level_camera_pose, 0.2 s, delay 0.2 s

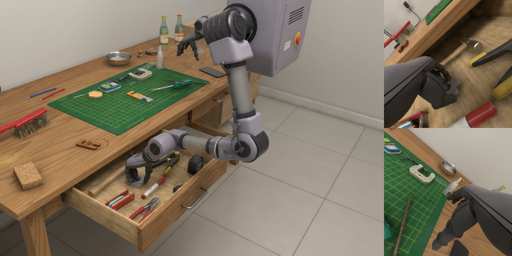R 10 676 1927, 0 100 0, -83 0 56, 96, tips 15 -12 123, 26 105 124, 5 106 125, -16 106 122, -40 102 103. L -157 901 1161, -3 100 -2, 83 1 -55, 25, tips 15 -22 124, 23 -73 126, 5 -51 124, -12 -58 121, -30 -57 110. Base. Camera 1555, 2 50 87, 100 -5 0
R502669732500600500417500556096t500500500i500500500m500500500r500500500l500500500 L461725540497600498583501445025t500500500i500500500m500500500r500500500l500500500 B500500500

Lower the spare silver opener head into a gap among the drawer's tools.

L461726540497600498583501445010t506469490i498522494m500506497r500504498
